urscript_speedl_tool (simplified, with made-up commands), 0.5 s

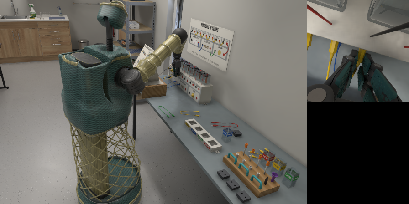R 271 815 2154, 8 100 4, 38 1 -92, 12. Base. Camera 957, 2 46 89, 100 -5 0

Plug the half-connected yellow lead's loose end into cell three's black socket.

speedl(in_tool([0.016, 0.000, 0.004, 0.01, 0.06, 0.01]), a=5)
rq_move(255)
set_base([-0.001, 0.000, 0.002])
